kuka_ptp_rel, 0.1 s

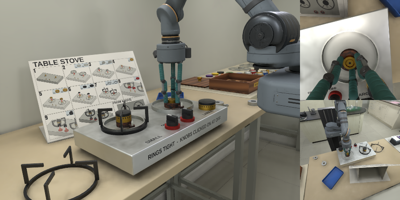R joints -59 64 29 112 -11 44 134, 483 108 103, 0 0 -100, 50 -87 0, 33. Torso joints 799. Camera -94 811 356, 68 -69 -27, -72 -69 -5

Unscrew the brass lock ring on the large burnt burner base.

PTP_REL {A1 0.09, A2 -0.14, A3 0.01, A4 0.05, A5 0.05, A6 -0.09, A7 -0.92}
GRIP(0.0)
